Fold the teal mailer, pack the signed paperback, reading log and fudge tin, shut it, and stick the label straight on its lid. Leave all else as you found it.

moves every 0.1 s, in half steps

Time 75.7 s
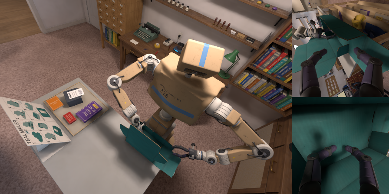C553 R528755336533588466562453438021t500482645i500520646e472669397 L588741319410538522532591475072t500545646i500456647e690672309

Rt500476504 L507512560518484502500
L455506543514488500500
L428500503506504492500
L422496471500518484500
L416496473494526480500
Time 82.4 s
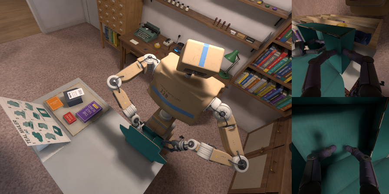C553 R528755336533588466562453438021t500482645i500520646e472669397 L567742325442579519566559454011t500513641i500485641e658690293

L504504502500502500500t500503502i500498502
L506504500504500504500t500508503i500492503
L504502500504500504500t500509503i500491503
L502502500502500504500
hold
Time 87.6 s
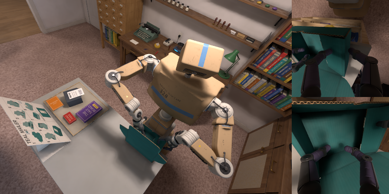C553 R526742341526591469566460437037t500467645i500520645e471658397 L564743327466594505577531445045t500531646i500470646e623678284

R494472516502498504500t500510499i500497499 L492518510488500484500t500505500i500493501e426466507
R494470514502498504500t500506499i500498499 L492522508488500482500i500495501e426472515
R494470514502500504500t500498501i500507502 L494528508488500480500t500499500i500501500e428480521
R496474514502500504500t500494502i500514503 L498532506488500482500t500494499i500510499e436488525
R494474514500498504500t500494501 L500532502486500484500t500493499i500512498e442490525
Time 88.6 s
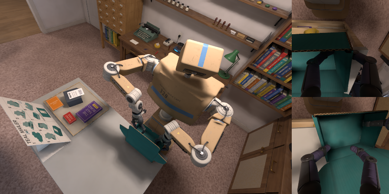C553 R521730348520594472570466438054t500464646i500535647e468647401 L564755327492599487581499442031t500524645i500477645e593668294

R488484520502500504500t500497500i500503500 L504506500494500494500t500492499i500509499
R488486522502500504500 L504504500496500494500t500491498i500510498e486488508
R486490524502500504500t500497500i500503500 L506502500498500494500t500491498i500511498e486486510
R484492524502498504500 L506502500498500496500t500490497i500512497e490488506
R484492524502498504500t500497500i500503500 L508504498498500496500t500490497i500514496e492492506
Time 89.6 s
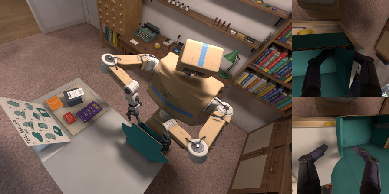C553 R511726360513596474574473438069t500457646i500542647e464640410 L566756325498599483581492442023t500519645i500480645e588661297

R486492524502500504500t500497500i500503500 L508502498
R484492524502500504500i500503500 Lt500485494i500522492
R484492522502500504500t500497500i500504500 Li500523492e498496502
R484492520502500504500 L506502500502500500500t500484493i500524491
R486494518502498504500t500497500i500503500 L506500500504500504500t500483492i500525490e512494488
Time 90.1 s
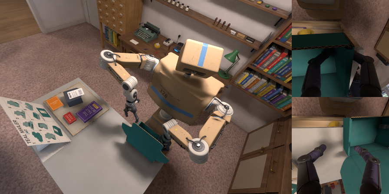C553 R505724366510596476575476438077t500453646i500546647e461639416 L566756325497599484581493442022t500519645i500480645e587659297

R486494518502498506500t500498500 L510496498518502522500t500482492i500526490e567498453
R484494516t500497500i500503500 L512490496529502538500t500482492i500527489e629508422
R484494512502500504500 L510490496522500530500t500481492i500530487e607512441
R484494512502500504500t500497500i500503500 Lt500482493i500532485e544508479
R478496514502500504500
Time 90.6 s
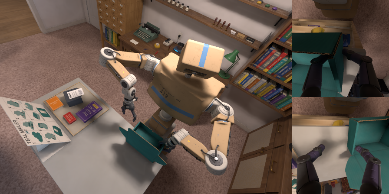C553 R500723369507597477576480438084t500449646i500550647e460637421 L567755324478597498580517442003t500509642i500490643e606660286

R474498514502500504500t500496500i500504500 L498496506498500498500t500490497i500520491
R468498510502498506500 L498502506486500482500t500495500i500508498
R464496506502498508500t500496500i500505500 L496506506476500466500i500509497
R458498501502500508500t500497500 L496502504480498474500t500493497i500512495
R456500497502500508500t500496500i500505500 L498498502t500490495i500516492
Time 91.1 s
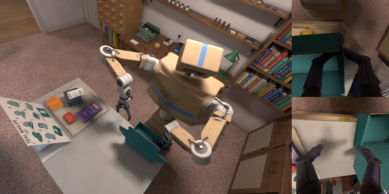C553 R489724371501598479577486438095t500444646i500555647e459637425 L566756325495599486581496442004t500510644i500489644e590658295

R458500489502498508500t500496500 L500498496498500498500t500491496i500514494
R458500483502498508500t500496500i500505500 L494498492500502500500t500492497i500512496
R456500481502500508500t500496500i500504500 L478496482
R452502481502500508500t500496500i500505500e504494490 L464496472500504500500
R452502481502498508500t500496500i500504500e504496488 L453498461t500490496
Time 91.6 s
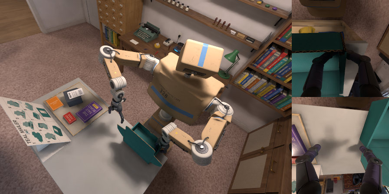C553 R476725366495598481579492439108t500437646i500562647e459637425 L560755320495599486580495440004t500511644i500490645e590657295

R454500481502498508500t500496500i500505500 L451498459500504502500
R456502481502500508500t500496500 L449498457500504502500t500489496i500515494
R454502481502500508500t500496500i500505500 L449498457500504500500t500486494i500519491
R456502481502498508500t500497500 L456498465498504500500t500484492i500523488
R458502483502498508500t500498500 L466498474498504502500t500482490i500526485
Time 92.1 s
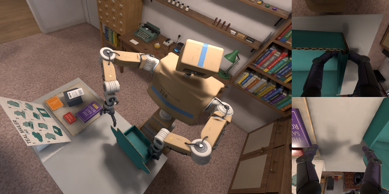C553 R463726361489598483580498440121t500431646i500569647e459638422 L547755309495599486577495437003t500510644i500490645e589657296

R474500490 L482498486t500479489i500529483
R494496496500500504500 Lt500477487i500532480
L504498500
R504496502
hold
hold
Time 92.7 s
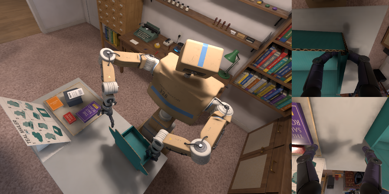C553 R461726360487598483580500441122t500430646i500569647e460638420 L545755308494599486577495436003t500509644i500490645e588657296

R504498500 L506498500e498492502
R506498498 L508498498e500492500
hold
hold
hold
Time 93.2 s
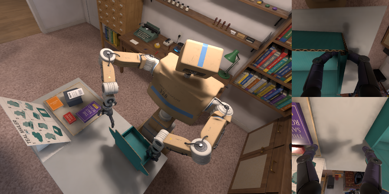C553 R461726359487598483580500441122t500430646i500569647e460639420 L546755307494599486577496436003t500509644i500490645e588656296

hold
B500498500
B500490501
B500477501
B500464501
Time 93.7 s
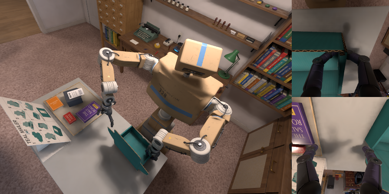C553 R458726361487598484581501441122t500430646i500569647e456639423 L543755310494599486577496437003t500509644i500490645e585655299

R494500510 B501454502
B501447502
Lt500482490i500527485 B500442502
Lt500488494i500519491 B500441503
Lt500492496i500513495 B501442503
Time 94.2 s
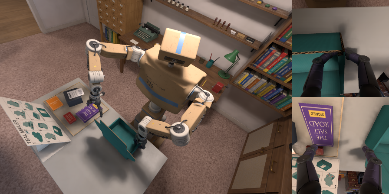C553 R436726380487598483581500441122t500430646i500569647e434638440 L521755329494599486578495437003t500509644i500490645e564656317

Lt500491496 B501450502
B500459501
B500470501
B500485501
hold
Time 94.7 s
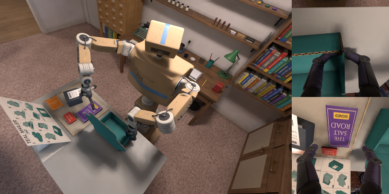C553 R420726391488598483581500442122t500430646i500569647e419638451 L506755341495599485578495438004t500510645i500489645e550656329

hold
Lt500489495i500516493
Lt500487493i500520490
Lt500484492i500523488
Lt500482490i500526485
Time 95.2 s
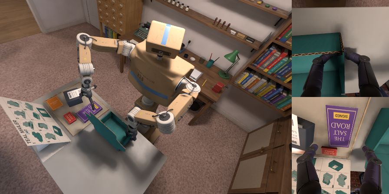C553 R421726391488598483581500442122t500430646i500569647e419639452 L506755340494599486578495438003t500510644i500490645e549656330

Lt500488494i500518491
Lt500491496i500513495
hold
hold
R502506502 Lt500496498i500506497
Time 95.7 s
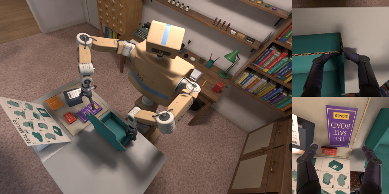C553 R421726391488598483581500442122t500430646i500569647e419639452 L506755340494599486578495438004t500510644i500489645e549656329

R502520504 L502496500t500499500i500501500
R502528504500502500500 Lt500502500i500498500
R502528504 Lt500501500i500501500
R502530504 L504496502t500501499i500499499
R502530506 L504494502i500500499
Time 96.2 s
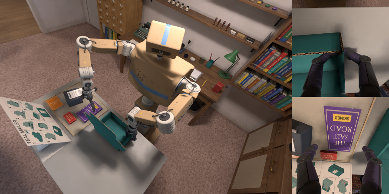C553 R420735392488598484581500441122t500430646i500569647e418643451 L506755341494599486578495438009t500512645i500487645e549655329

R500530506500502500500 Lt500508500i500493500
R502530504 Lt500510501i500491501
R502520502 L502496500t500507501i500493501
Lt500503501i500497501
hold
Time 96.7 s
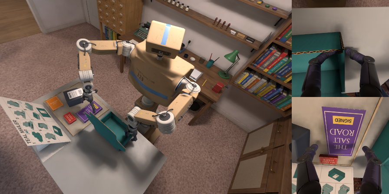C553 R420741392488598484580500440122t500430646i500569647e417648451 L506755340494599486578495438026t500522646i500479646e549655329

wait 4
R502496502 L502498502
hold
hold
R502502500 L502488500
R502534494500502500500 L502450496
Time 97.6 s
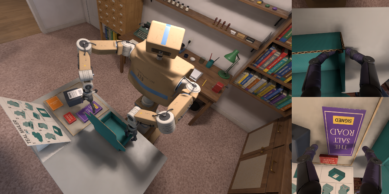C553 R420741393488598484580500440122t500430646i500569647e417648451 L506754341494599486578495438026t500522646i500479647e549655330

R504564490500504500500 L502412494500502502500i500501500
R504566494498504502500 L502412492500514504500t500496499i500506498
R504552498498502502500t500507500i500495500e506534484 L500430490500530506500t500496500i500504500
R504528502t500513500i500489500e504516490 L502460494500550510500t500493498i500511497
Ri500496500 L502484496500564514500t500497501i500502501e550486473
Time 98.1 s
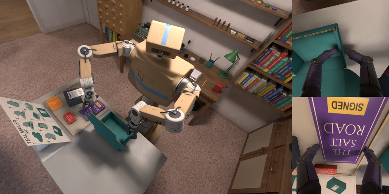C553 R420755391487598484579500439110t500438646i500565647e419656447 L505736339486598487563499422016t500517645i500485646e557642325

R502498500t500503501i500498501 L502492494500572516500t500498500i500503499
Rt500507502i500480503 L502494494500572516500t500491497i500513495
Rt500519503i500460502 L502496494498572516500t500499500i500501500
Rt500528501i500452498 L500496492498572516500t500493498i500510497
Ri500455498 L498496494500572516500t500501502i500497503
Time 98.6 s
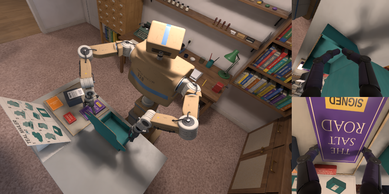C553 R420755391487598483579500439104t500440647i500560648e419656446 L505735337468595502500502400002t500511644i500493644e573643318

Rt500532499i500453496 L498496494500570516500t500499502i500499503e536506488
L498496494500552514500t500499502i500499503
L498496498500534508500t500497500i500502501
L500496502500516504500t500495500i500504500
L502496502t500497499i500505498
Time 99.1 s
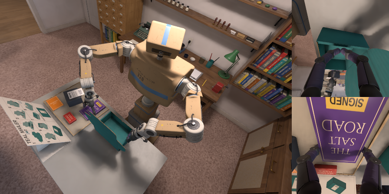C553 R420755391487598483579500439103t500441647i500561648e419656447 L504734336463591517460500408000t500508646i500493647e578644317

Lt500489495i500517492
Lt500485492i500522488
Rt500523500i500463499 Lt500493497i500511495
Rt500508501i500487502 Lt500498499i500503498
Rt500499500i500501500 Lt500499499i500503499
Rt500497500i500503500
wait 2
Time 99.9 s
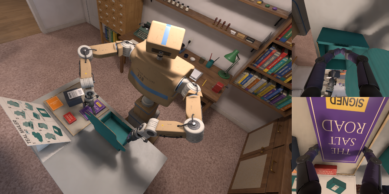C553 R420756391487598483579500439110t500437647i500564648e419656447 L504734336463591517460500408000t500508646i500494646e579644317

Rt500497500i500502500
Rt500498500i500503501
Rt500496500 Li500503498
Rt500497500i500500499
R502494502t500496500i500501499
R502482502t500497499
R502464502i500503499
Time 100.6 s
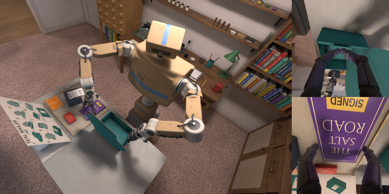C553 R420754391487598483579500439120t500431647i500568647e418656447 L504734336463591517460500408000t500508645i500494646e579644317

R502434502
R502416502 L502498502
R502440502
hold
hold
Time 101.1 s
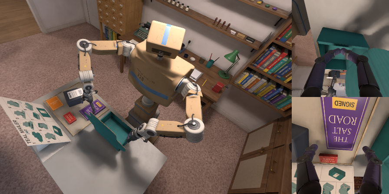C553 R420740391487598483579500439123t500430646i500570647e418648450 L504734336463591517460500408000t500508645i500494646e579644317

R502498502
R506502506t500502500i500499500
R520526520500504500500t500501500
R532552534500506500500
R528560530500506500500
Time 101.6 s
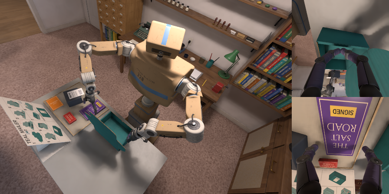C553 R424747395487598484577500437121t500431646i500569647e417652450 L504734336463591517460500408000t500508645i500494646e579644317

R516552516t500506500i500494500e502532492
R508536506t500512500i500488500e504522490
R504516502t500511500i500489500e502510494
R502504502t500504500i500501500
Rt500507503i500484503
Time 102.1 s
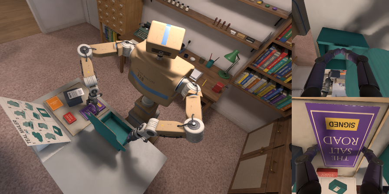C553 R425755397486598484577500436107t500439646i500562646e418656449 L504734336463591517460500408000t500508645i500494646e579644317

Rt500519503i500464501
Rt500529502i500451497
Ri500453497
Rt500533499i500452494
R500494504 L500500502
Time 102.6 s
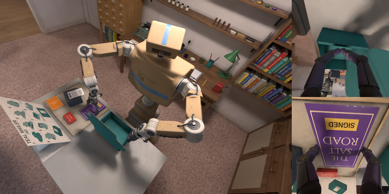C553 R425755397486598484577500436103t500440647i500559647e418656449 L504734336463591517460500408000t500508645i500494646e579644317

R502474502 L500516504
R506450500500498500500i500451494 L498530506
R524434496500482500500 L500528504
R544428491500466500500 L504524504t500494498i500510497
R556436485500454500500 L504524504t500485493i500524488
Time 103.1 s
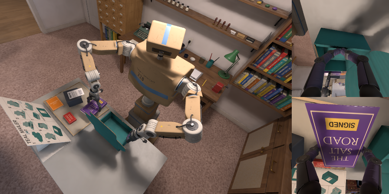C553 R432741395489598482586500450103t500440647i500560647e417649450 L503738336461591516460499408000t500507644i500494645e578647316

R564444479500446500500 L504522504t500481490i500529483
R568454471502442500500e518466468 L504508506t500488494i500520489
R569462461502440500500e523468460 L506486504502500498500t500498499i500505497
R567476451500442500500 L510452492506500506500t500506502i500494501
R565484445500444500500 L512420478508500518500t500509502i500490502
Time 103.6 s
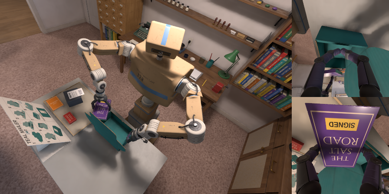C553 R449733385500598479600501501103t500440647i500560647e422641442 L503731334459589518460500408000t500509645i500493645e581645316

R563490443500446500500 L518406464514500530500
R561494437498446498500 L519400450517502538500t500506501i500492501e608496495
R559498437498448498500 L515402442519502542500t500504500e600508501
R557498437500448500500 L505404440521502544500t500504500i500495500e578516505
R555498437500448502500 L493410440521502544500
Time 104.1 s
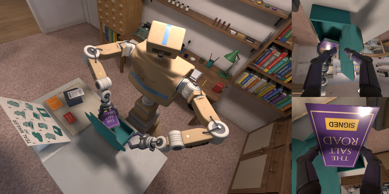C553 R466732367510598483586500550103t500440647i500560647e434641426 L506705320430565531459500409020t500519646i500482647e607644316

R555496439498448500500 L481412438521502544500t500504500i500496500
R555496439498446500500 L473412436521500544500
R551498443498450500500 L471420440519500542500
R532496466498470500500 L483450464512500526500
R512496492 L494480490504500510500
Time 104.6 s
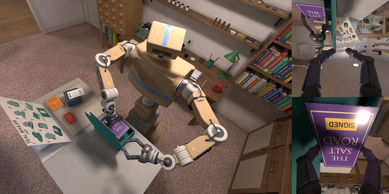C553 R479733353517598488561499580103t500440647i500560647e451642413 L500687306415535539458501409026t500522646i500479647e609651316

hold
R498496508
hold
hold
R498498504 L500498504
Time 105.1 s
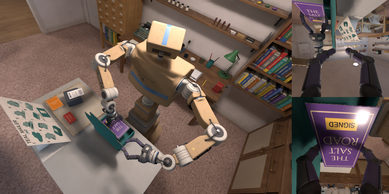C553 R479733354516598487561500579103t500440647i500560647e451642413 L500687306415534539458500409026t500522646i500479647e609651316

R496498506 L498498506
hold
hold
hold
hold
R498532490
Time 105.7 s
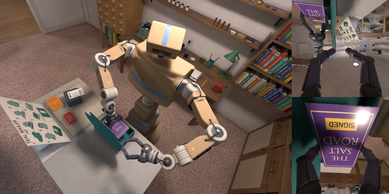C553 R478733354516598487561500579103t500440647i500560647e451643413 L500687306415534539458500409026t500522646i500479647e608651316

R494570478500498500500
R496588484
R498586496
R500568504
R500546504t500524501i500462499
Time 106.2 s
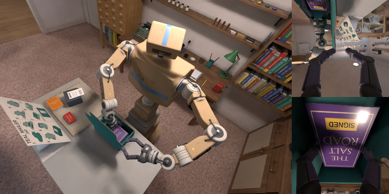C553 R478754350517598488560499580103t500440647i500560647e457658409 L500687306415534539458500409026t500522646i500479647e608651316

R500522504t500508501i500487501
Rt500499500i500501500
Rt500497500i500503500
Rt500496500i500505500
Rt500494500i500506500
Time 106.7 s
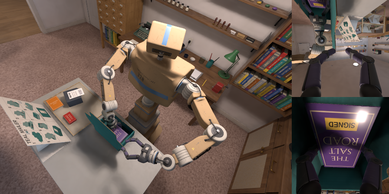C553 R478757350517598488560500580111t500436647i500563647e458661408 L500687306415534539458500409026t500522646i500479647e608651316

Rt500496500i500507500
R500498506
Ri500499500
hold
Rt500504500i500496501
Rt500508501i500491503
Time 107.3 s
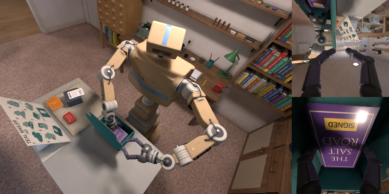C553 R478757350517598488560500580117t500434647i500568647e458661408 L500687306415534539458500409026t500522646i500479647e608651316

Rt500512502i500484504
Rt500509502i500486504
Rt500507501i500489503
Ri500492501
R500500506t500504500i500493501
R500474506t500502500i500495501
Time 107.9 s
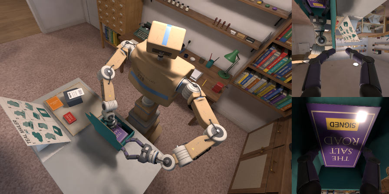C553 R478757350517598488560499580107t500440647i500563649e458661408 L500687306415534539458500409026t500522646i500479647e608651316

R500430506t500501500i500497500
R500394510t500501500i500499500
R498390524t500501500i500501500
R483406544498508500500t500499500i500502500
R459436567496520498500t500493499i500502499
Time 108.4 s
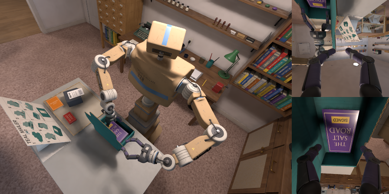C553 R476734355516598486562502578108t500440647i500564649e448644414 L500687306415534539458500409026t500522646i500479647e608651316

R439462583494528498500t500492499i500502499e409472577
R429478589494534498500i500503498e413482587
R427486589494536498500t500497500i500503499e423490591
R429488587494536498500i500503499
R427492583492536498500t500499500
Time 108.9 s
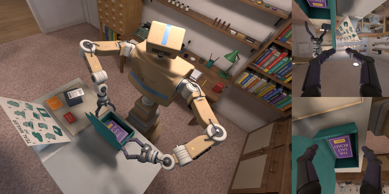C553 R457728376511596474583506555120t500431646i500567647e425639438 L500687306415534539458500409026t500522646i500479647e608651316

R419496579492538498500
R409500569492538498500i500501500
R403504555492538500500t500499500i500501500
R399510541492538500500i500501500e483516570
R396512531492538500500e487518564
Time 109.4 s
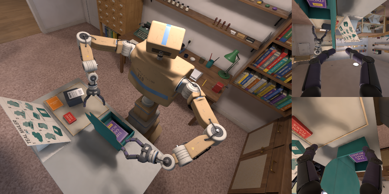C553 R432729392501593464597508522123t500430646i500569647e414643465 L500687306415534539459500409026t500522646i500479647e608651316

R396514525492536500500i500501500e491522552
R394516523492536500500e495518538
R394516521492538500500t500499500e498516528
R394514521490538502500
R398514521490536502500
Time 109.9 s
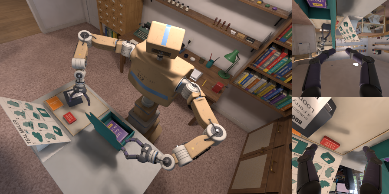C553 R402733397488591459599507487125t500429646i500570647e413648476 L500687306415534539459500409026t500522646i500479647e608652316

R394514521490536500500
R394516519492536500500i500501500
R396516519492538502500
R398514519490538502500t500499500i500501500
R396514519490538502500
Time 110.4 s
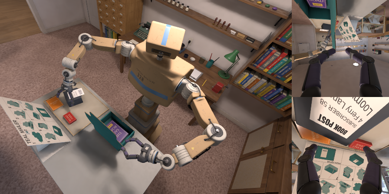C553 R373738401475587459589504454126t500428646i500571646e412654477 L500687306415534539459500409026t500522646i500479647e608652316

R396514517490536502500
R398514515492536502500
R422510511494528502500
R466502504496514502500
R498496500
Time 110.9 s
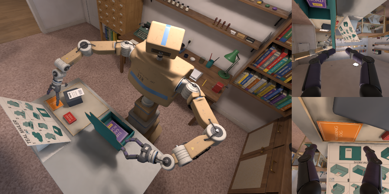C553 R350742405465585461574500433126t500428646i500572646e413660468 L499687306415534539459500409026t500522646i500479647e608652316

hold
R504496500
hold
hold
hold
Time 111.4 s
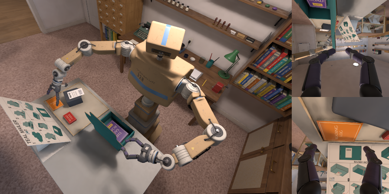C553 R350742404464585461574500432126t500428646i500572646e413660468 L500687306415534539458500409026t500522646i500479647e608652316

hold
R506496500
R506496498
hold
hold
R504498502
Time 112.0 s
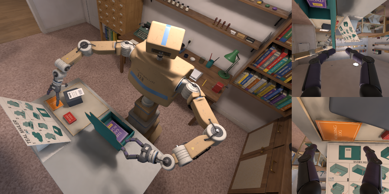C553 R350742404464585461574500432126t500428646i500572646e413660468 L500687306415534539458500409026t500522646i500479647e609652316

R506498504 L504496504 B501500500
R508496508 L506496508 B503500500
R508496512 L508498510 B506501500
R512498514e498492508 L512498514 B508501500
R514498516 L516498518 B511501500
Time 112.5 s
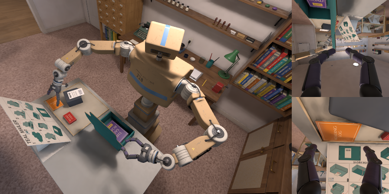C553 R351742404464585461574501432126t500428646i500572646e412659469 L500686306414534539459500409026t500522646i500479647e609652314

R516496520 L518498522 B513501499
R518496522 L516498522 B513502499
R518496524 L518496526 B514502500
R520496524 L522498526 B515502500
R518496522 L520498524500500500500 B515501500
